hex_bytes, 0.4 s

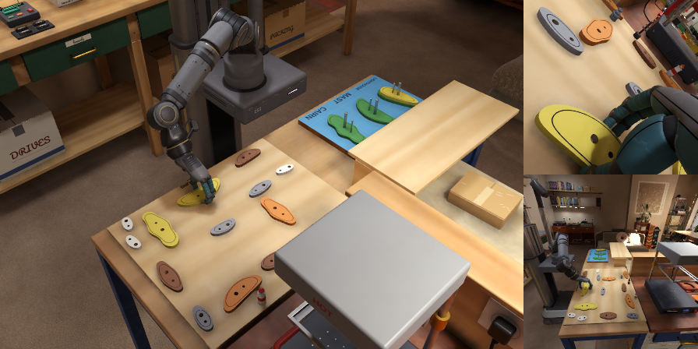R -169 894 881, 0 100 0, 66 0 -75, 44, tips 13 11 105, 18 67 106, 4 67 106. Base. Camera 916, -2 69 73, 100 2 0

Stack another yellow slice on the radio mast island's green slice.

81B81071C800800800AD180C90D7CB7F47557E37FF79B7E3800800800
